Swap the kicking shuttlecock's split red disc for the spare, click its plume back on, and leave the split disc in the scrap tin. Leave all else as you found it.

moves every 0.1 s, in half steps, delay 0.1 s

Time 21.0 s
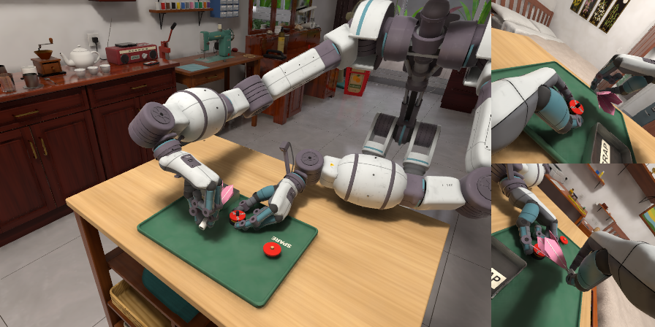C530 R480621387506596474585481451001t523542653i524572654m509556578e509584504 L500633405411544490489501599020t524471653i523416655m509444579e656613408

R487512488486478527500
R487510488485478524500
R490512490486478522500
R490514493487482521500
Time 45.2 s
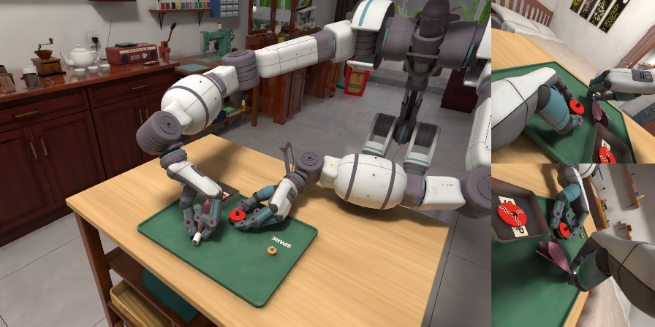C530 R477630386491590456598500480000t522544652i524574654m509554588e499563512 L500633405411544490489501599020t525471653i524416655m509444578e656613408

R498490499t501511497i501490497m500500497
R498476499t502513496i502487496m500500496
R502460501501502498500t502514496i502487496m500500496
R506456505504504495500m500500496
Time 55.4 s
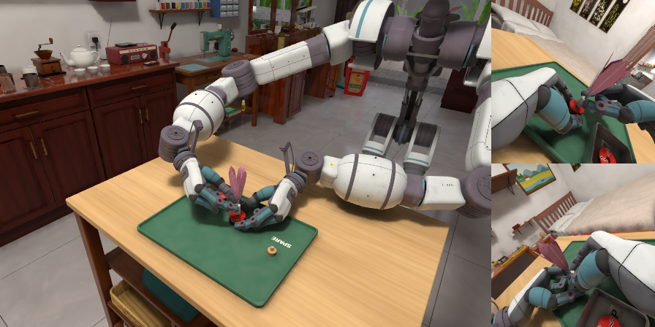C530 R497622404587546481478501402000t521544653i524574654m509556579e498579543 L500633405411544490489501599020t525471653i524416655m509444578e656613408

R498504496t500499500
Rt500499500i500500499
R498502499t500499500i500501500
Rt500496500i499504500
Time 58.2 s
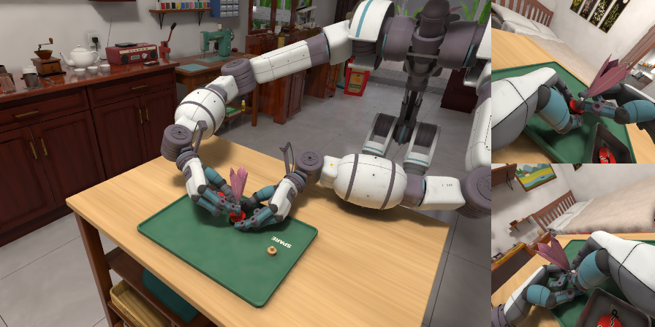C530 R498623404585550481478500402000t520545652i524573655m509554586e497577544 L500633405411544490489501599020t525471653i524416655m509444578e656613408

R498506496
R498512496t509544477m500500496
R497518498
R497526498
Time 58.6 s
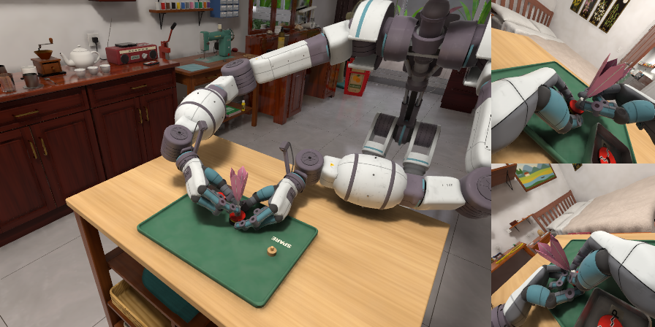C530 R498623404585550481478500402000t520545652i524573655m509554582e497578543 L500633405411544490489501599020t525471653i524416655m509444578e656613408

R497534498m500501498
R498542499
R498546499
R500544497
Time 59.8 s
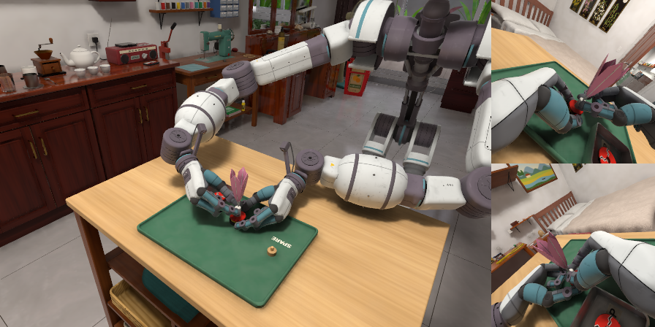C530 R498625404585549481478499402000t526545652i524573655m509555579e498579543 L500633405411544490490500599020t525470653i524416655m509444578e656613408

R501492496e494486501
hold
hold
R500494497
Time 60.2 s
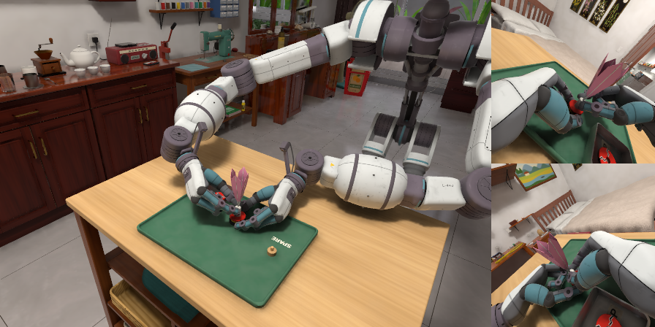C530 R498624404584550481478500402000t524545652i524573655m509555579e497578543 L500632405411544490489500599020t525471653i523416655m509444578e656613407

hold
Rt503534484i507464482 Lt502463488i506537486
R500498497t501512496i502487496 L499508502t500487497i501513497
R500502497t500499500i500501500 L499500502t500501500i501500500
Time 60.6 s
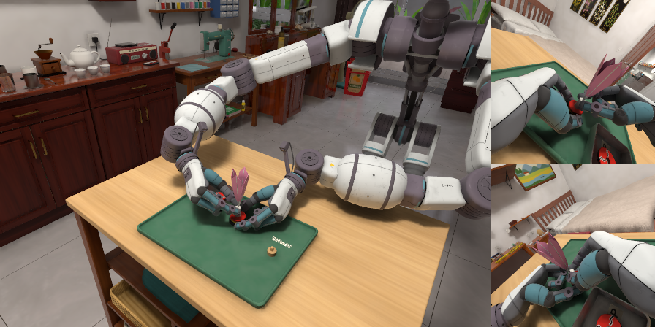C530 R498624403584550481478500402000t524545652i524574655m509555579e497577543 L500632404411544490489500599021t525471653i523416655m509444578e656613407

Li501499500
hold
R500504500t500500499i500500499 Lt500501500i500501500
Rt500498500i500502500 Lt500503500i500499500
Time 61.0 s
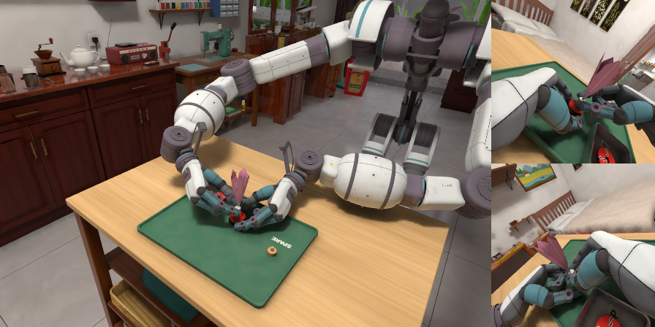C530 R498624403584550481478500402003t524542653i524576655m509555579e497578543 L500632405411545491489500599024t525473653i523413655m509444578e656613408

Rt499493500i499506500m500499503 L500500500t498507500i499495500m500501504
R497502500t498488501i499510500m500500505 Lt497508500i498490499m500500507
R488500503t498487500i499511499m500497507 Lt497508500i498487499m500500507
R472496507t499488500i499511499m500500508 L503500500t498508500i499486499m500500508e501494496
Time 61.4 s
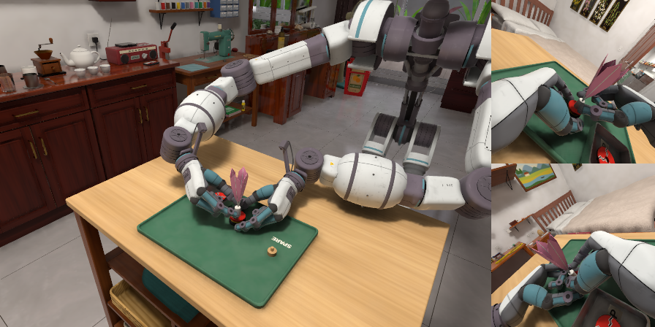C530 R498624403585550481478500402015t523534653i523583655m509555583e497578543 L500632405411545491489500599034t523480653i522406655m509445583e655613408

R455488511t499493500i499506500m500500508 L512496501t499509500i499484499m500500507e508494493
R441478514m500501506 L523488502t499510500i499484499m500501506e518496489
R431454516 L538476506t499511500i500490500e532498484
R428434517 L552464506t500509500i501497501e542496476
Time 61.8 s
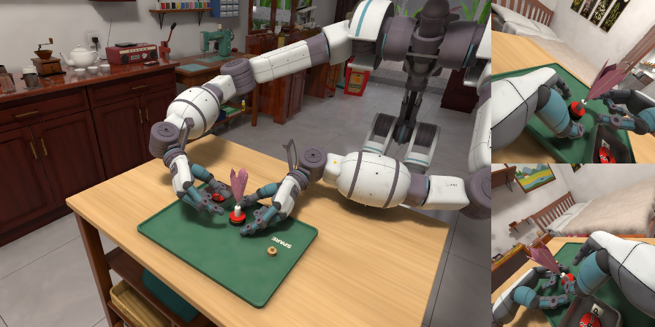C530 R488621405585550481478500402027t522525653i522591655m509554592e497576541 L503630405411545490489500599054t522490653i521387653m509446592e657612406

R429422515 L567448507t500505500m500500501e553492472
R438430514 L576438508i500502501e558488468
R455448511 L576434508e557486470
R472470507 L570442506e550486472
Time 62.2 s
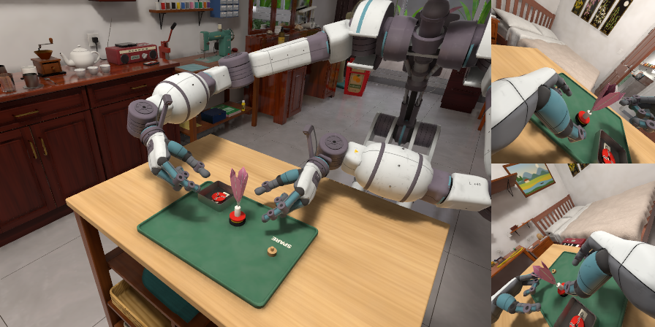C530 R474605409584550481478500403028t522524653i522591655m509554592e495570538 L518619407411545490489500599061t521497653i521386655m509446593e667610401

R486488502 L551456505e537488480
R494496501 L532472504
L513486502
R500502500
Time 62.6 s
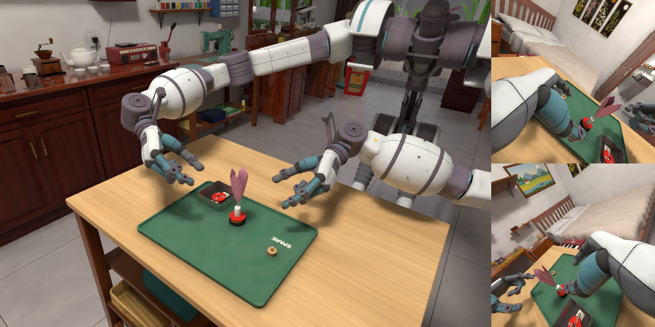C530 R471603409584550481478500402028t522524653i522591655m509554592e494568537 L527611408411545491489500599061t521497653i521387655m509446593e676608396

hold
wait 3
R502500501
R502498501
R502498501
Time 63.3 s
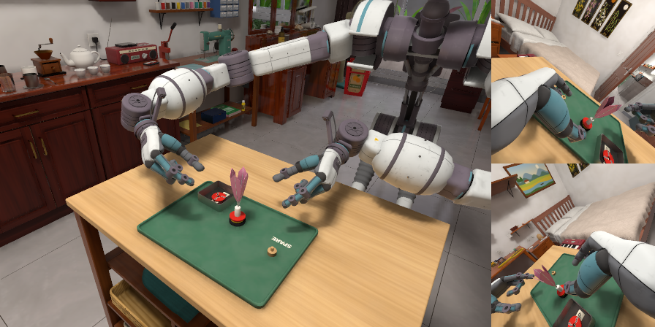C530 R471603409584550481478500402028t522524653i522591655m509554592e494568537 L527611408411545491489500599061t521497653i521387655m509446593e676608396

hold
hold
hold
hold
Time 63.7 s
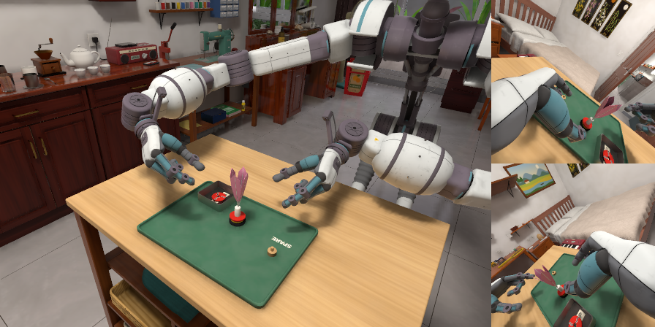C530 R471603409584550481478500402028t522524653i522591655m509554592e494568538 L527611408411545491489500599061t521497653i521387655m509446593e676608396

hold
hold
hold
hold
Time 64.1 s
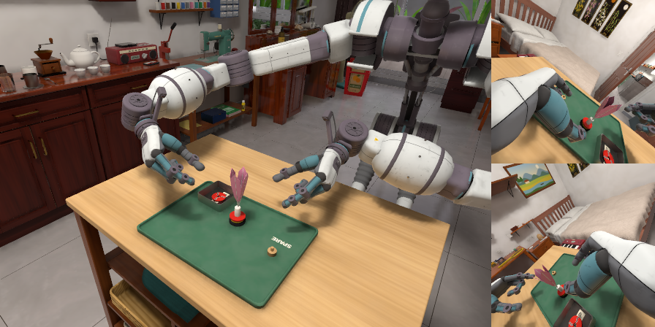C530 R471603409584550481478500402028t522524653i522591655m509554592e494568538 L527611408411545491489500599061t521497653i521387655m509446593e676608396

hold
hold
hold
hold
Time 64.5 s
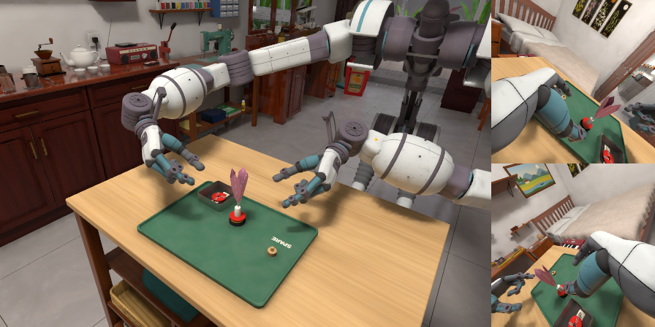C530 R471603409584550481478500402028t522524653i522591655m509554592e494568538 L527611408411545491489500599061t521497653i521387655m509446593e676608396

done
